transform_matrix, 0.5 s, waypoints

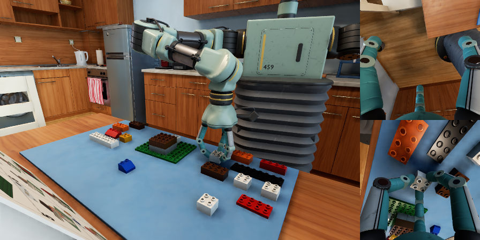R 428 -168 784, 0 0 -100, 96 -26 0, 27, tips 0 -19 144, 21 10 145, -20 10 145. L 496 301 1010, 0 0 -100, 0 -100 0, 142, tips 0 82 147, 71 -41 147, -71 -41 147. Base. Camera 945 -98 1050, -90 -32 -31, -34 94 0
right matrix: 0.264 0.965 -0.004 0.428 0.965 -0.264 0.002 -0.168 0.000 -0.004 -1.000 0.784; gripper: 0.027; thumb: 0.000 -0.019 0.144; index: 0.021 0.010 0.145; middle: -0.020 0.010 0.145
left matrix: 1.000 0.000 -0.002 0.496 0.000 -1.000 -0.001 0.301 -0.002 0.001 -1.000 1.010; gripper: 0.142; thumb: 0.000 0.082 0.147; index: 0.071 -0.041 0.147; middle: -0.071 -0.041 0.147
base: 0.000 0.000 0.000

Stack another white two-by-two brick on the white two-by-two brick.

right matrix: 0.254 0.967 0.010 0.406 0.967 -0.254 -0.005 -0.212 -0.003 0.011 -1.000 0.828; gripper: 0.012; thumb: 0.000 0.001 0.133; index: -0.009 -0.005 0.125; middle: 0.010 -0.005 0.125
left matrix: 1.000 0.000 -0.001 0.496 0.000 -1.000 0.000 0.302 -0.001 0.000 -1.000 1.010
